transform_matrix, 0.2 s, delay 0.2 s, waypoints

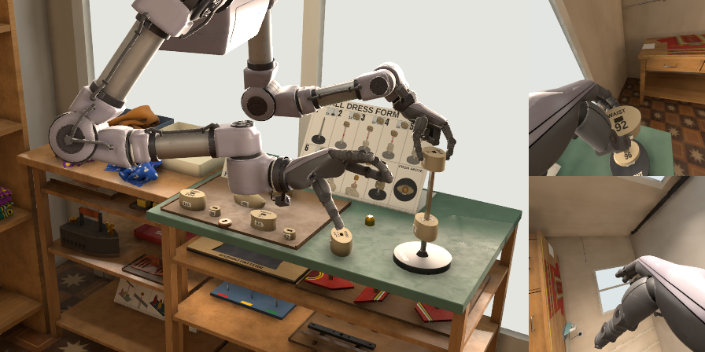R 381 -298 401, 80 -52 -32, 58 49 65, 96, tips 15 -12 123, 26 105 124, 5 106 125, -16 106 122, -40 102 103. L 474 269 292, 17 -40 -90, -92 -39 0, 47, tips 15 -16 124, 23 -78 125, 5 -78 125, -12 -43 56, -28 -40 50. Base. Camera 526 -1415 896, -26 89 -38, 96 28 2
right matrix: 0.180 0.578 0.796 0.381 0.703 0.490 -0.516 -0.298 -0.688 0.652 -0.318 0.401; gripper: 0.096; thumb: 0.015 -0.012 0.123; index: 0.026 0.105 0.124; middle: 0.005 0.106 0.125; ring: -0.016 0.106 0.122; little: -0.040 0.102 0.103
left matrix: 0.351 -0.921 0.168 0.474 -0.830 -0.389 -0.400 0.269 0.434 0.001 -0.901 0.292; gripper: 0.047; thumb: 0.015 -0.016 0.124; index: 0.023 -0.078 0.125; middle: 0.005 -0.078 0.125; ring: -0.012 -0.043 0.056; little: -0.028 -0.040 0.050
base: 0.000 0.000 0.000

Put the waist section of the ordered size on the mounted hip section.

right matrix: 0.181 0.583 0.792 0.381 0.706 0.484 -0.517 -0.298 -0.685 0.652 -0.325 0.401
left matrix: 0.348 -0.924 0.159 0.474 -0.833 -0.382 -0.399 0.269 0.430 0.006 -0.903 0.281; gripper: 0.033; thumb: 0.018 -0.045 0.117; index: 0.022 -0.063 0.122; middle: 0.005 -0.063 0.121; little: -0.027 -0.040 0.051
base: 0.000 0.000 0.001
